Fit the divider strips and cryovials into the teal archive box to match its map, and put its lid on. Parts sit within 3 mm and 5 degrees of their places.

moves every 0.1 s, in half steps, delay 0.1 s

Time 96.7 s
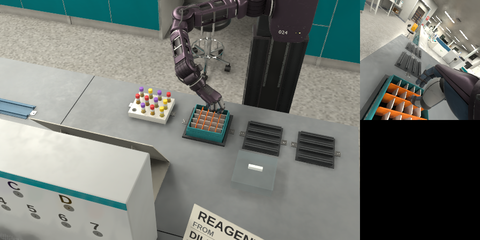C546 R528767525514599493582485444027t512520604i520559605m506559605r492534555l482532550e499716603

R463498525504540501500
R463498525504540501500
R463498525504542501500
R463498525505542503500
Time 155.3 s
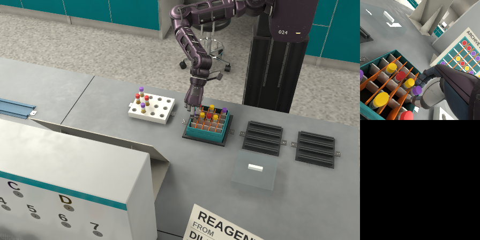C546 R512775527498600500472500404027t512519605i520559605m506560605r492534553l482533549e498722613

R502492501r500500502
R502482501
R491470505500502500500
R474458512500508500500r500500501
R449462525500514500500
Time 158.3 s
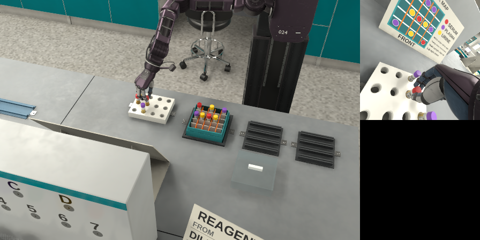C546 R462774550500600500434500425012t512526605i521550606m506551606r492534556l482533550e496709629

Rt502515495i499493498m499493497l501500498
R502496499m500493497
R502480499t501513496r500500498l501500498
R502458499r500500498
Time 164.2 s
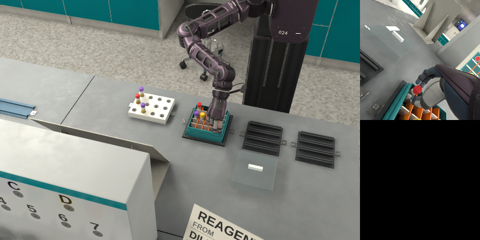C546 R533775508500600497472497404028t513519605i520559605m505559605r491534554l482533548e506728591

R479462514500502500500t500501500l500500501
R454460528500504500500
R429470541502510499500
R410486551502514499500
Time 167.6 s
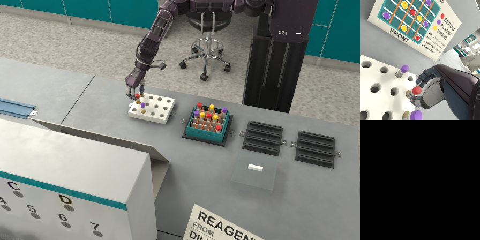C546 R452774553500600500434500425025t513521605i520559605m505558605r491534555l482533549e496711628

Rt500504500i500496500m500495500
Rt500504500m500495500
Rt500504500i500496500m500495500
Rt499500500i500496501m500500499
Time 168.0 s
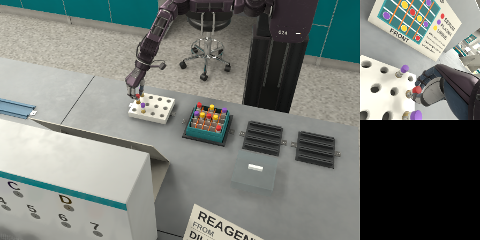C546 R452774553500600500434500425014t513526605i520553605m505552606r491534555l482533549e496711628

Ri500496500m500501499
Rt500502499i500499500m500499499
Rt501509498i499499499m500495499
Rt502513496i499497498m500493498r500500497l501500498
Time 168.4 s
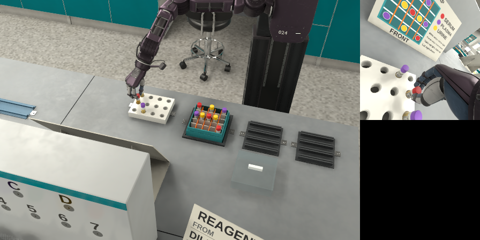C546 R452774553500600500434500425014t512525605i520551606m505552605r491534555l482533549e496711628

Rt501512497
R502488499i499495499
R502470499i499495499m499494498r500500498l501500498
R504440499r500500498
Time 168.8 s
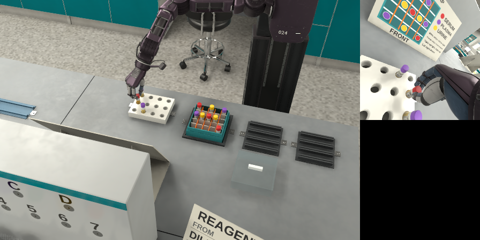C546 R452774553500600500434500425011t513528605i520551605m506551605r492534553l482533548e496711629

R504414501
R520410490500498500500r500500498l500500498
R552432471500494500500t501511496r500500498
R582462452500490500500t501512496i499494498m500493497r500500498l500500498
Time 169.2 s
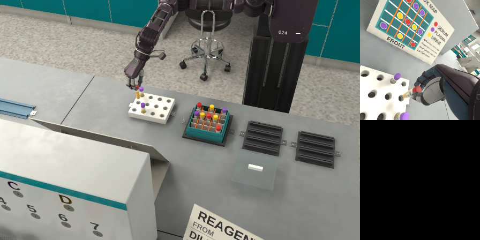C546 R453760553500600500434500425011t513528605i520551605m505551605r492534551l483533546e496708631

R600484442500484500500t501513496r500501498l500501499
R606496441500482500500m500492497l500501499
R608500440500480500500
R608500440499480498500r500501499l500501499
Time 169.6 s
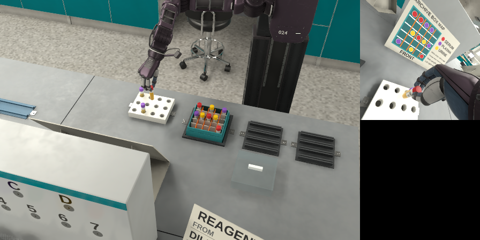C546 R470755542499600500441500419010t513528605i520551605m505551605r492534548l482534544e496710628

R606498441499480498500e499518452
R606498441500480500500e501516446
R606498441500480500500e506516440
R606500441500480500500
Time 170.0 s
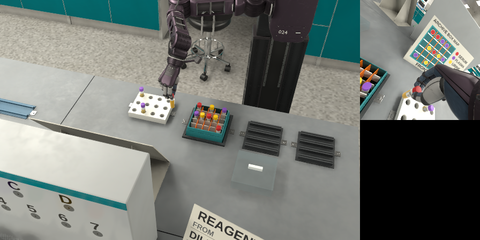C546 R490755531500600500452500412010t513528605i520551605m505551606r492535547l482535543e496713619

R604500441499480498500
R606500441499480498500
R606498441500480500500
R597506447500484500500
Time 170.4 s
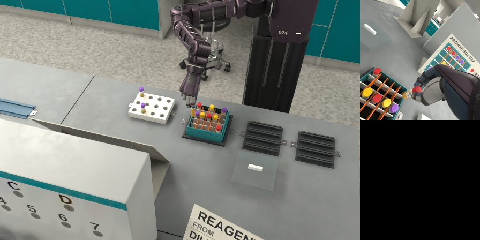C546 R510755519500600500465500406010t513528605i520551605m505551606r492535547l482535543e499717605

R577522457
R549532474
R524530489
R508520500
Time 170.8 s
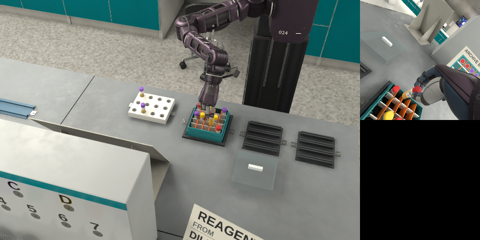C546 R525759510500600501471501404010t513528605i520551605m505551606r492535547l482535543e503722593

hold
hold
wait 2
Rt500513496m499492496r499501499
hold
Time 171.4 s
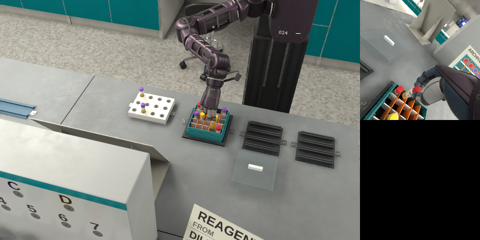C546 R526762509500600500471500404010t513528605i520551605m505551606r492535547l482535543e504723593

R501500502
hold
hold
R502498501
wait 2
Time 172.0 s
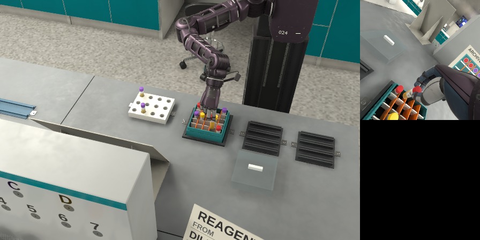C546 R526762510500600500471500404010t513528605i520551605m504550605r491536547l482535543e504723593

R502506501499500504500
R504518499
R504530499499500504500
R504538499
R502542501
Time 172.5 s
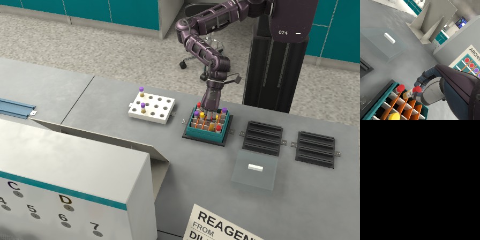C546 R526765509498600500471500404010t513528605i520551605m504550605r491536547l482535543e504724593

R502544501t499513496
R502534501
R502524501
R501514502
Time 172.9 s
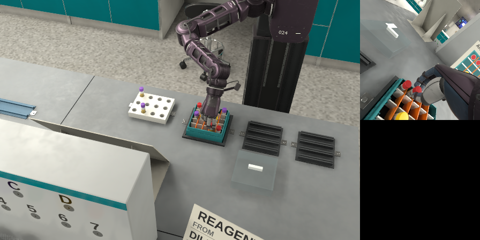C546 R526773509498600500471499404010t513528605i520550605m504550605r491536547l482535543e504727593

R501508502
Re498494501
hold
hold
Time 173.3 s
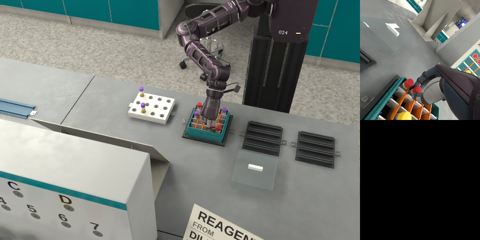C546 R526775509498600500471499404010t512528605i520550605m504550605r491536547l482535543e505728593

hold
Rt500507498i500498499m500496498
Rt500499500i500499500m500499500
Rt500498500i500502500m500502500
Rt500496500i500504500m500504500
Rt500493500i500509500m500508500r500500501l500500501
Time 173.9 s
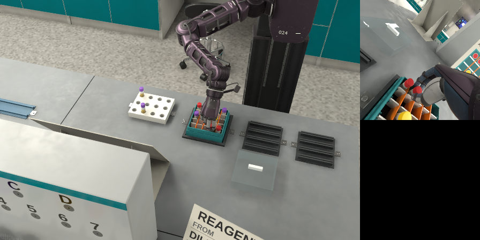C546 R526775509498600500471499404014t512525605i520551605m504552605r491536547l482535543e504727593

Ri500507500r501497503l501498502
Rt500496500m501505500r500498505l500498504
Rm501502500r500499503l500499503
Rr500500502l500500502
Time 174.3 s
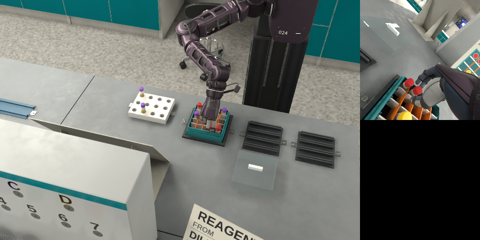C546 R526775509498600500471499404027t512519605i520559605m505559605r492534551l482533546e504727593

Rr500501503l500501503
hold
R502498501t500501500r500501503l500500501
R502490501r500500502l500500501
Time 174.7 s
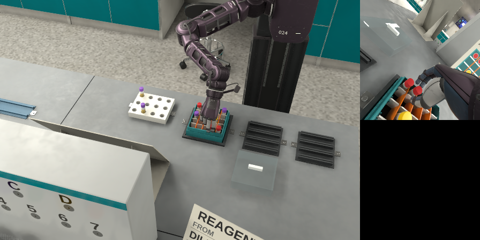C546 R526775509498600500471499404028t512519605i520559605m505559605r491535554l481534549e504727593

R502478501
R489466512r500499501l501500501
R465460529500504500500
R435464550500510500500l501499500
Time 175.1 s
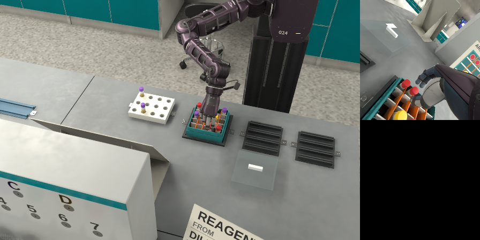C546 R525771511498600500471499404027t512520605i520559605m505559605r492534556l482534550e504726594

R415478566500516500500l500499500
R405494575500518500500
R404498578499518498500
R404500578501518498500
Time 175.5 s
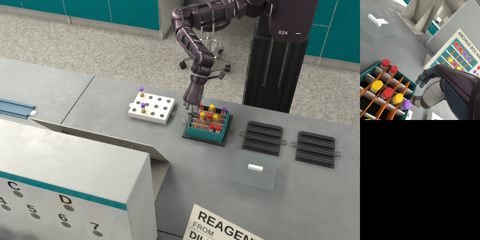C546 R508767523498600500461499408027t512520605i520559605m505559605r492534556l482533550e498720608

R401498576502520499500
R401500576500520500500
R401500576500520500500
R401498576500518500500
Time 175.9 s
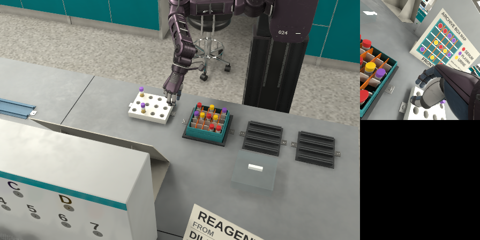C546 R489767538499600500450499413027t512520605i520559605m505559605r492534556l482533550e496713624

R403498576500518500500
R401498576500520500500
R401500576500520500500
R410506570500516500500
